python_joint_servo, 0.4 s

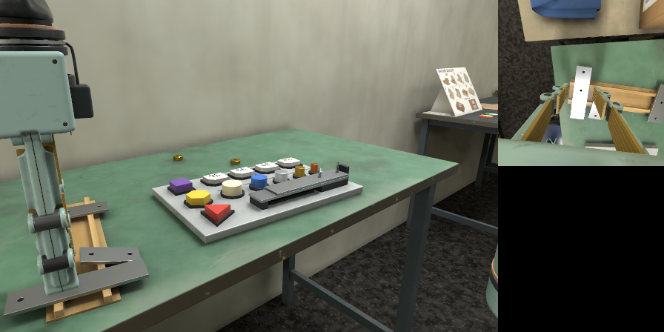R joints 25 49 82 0 49 -15, 850 -374 916, 0 0 -100, -16 -99 0, 66. Torso joints 107. Base. Camera 891 67 1153, -58 -76 -31, -79 61 0
arm.servo_j([0.429, 0.852, 1.437, 0.003, 0.854, -0.267])
arm.gripper.move(0.066)
torso.move(0.107)
base.move(0.000, 0.000, 0.000)

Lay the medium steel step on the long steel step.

arm.servo_j([0.430, 0.869, 1.445, 0.003, 0.831, -0.269])
arm.gripper.move(0.058)
